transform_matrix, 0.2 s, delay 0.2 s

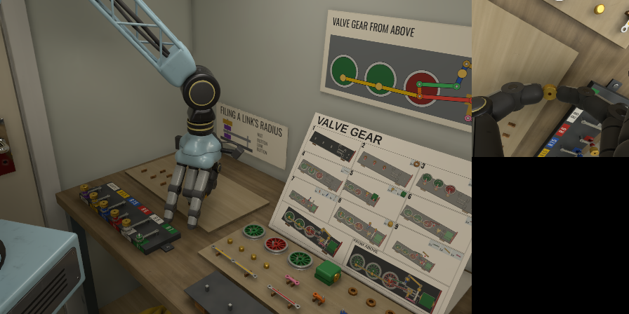R 627 -128 71, 1 0 -100, -99 14 -1, 15, tips 0 -21 158, 30 109 169, 0 17 160, -30 109 169. Base. Camera -212 -430 612, 87 23 -44, 26 -97 1
matrix: -0.140 -0.990 0.010 0.627 -0.990 0.140 -0.001 -0.128 -0.001 -0.010 -1.000 0.071; gripper: 0.015; thumb: 0.000 -0.021 0.158; index: 0.030 0.109 0.169; middle: 0.000 0.017 0.160; ring: -0.030 0.109 0.169
base: 0.000 0.000 0.000

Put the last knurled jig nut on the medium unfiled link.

matrix: 0.191 -0.982 0.003 0.525 -0.982 -0.191 0.004 -0.055 -0.003 -0.003 -1.000 0.071; gripper: 0.000; thumb: 0.000 -0.019 0.156; index: 0.030 0.105 0.171; middle: 0.000 0.012 0.158; ring: -0.030 0.106 0.171
